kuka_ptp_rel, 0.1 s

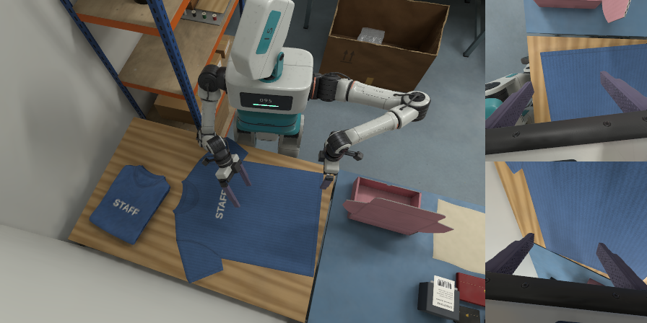R joints 23 8 -20 129 -150 107 -42, 456 -62 195, 46 42 -78, -89 23 -40, 120. L joints 128 66 -116 130 -73 88 -29, 334 265 249, 0 0 -100, 100 1 0, 128. Torso joints 389. Base. Camera 835 65 1397, -40 -11 -91, -14 99 -6

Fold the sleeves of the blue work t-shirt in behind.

R: PTP_REL {A1 0.75, A2 2.40, A3 -0.43, A4 0.02, A5 2.16, A6 0.50, A7 1.17}
R: GRIP(114.8)
L: PTP_REL {A1 -0.72, A2 0.14, A3 -0.54, A4 0.13, A5 -1.01, A6 -0.71, A7 -0.30}
L: GRIP(115.0)
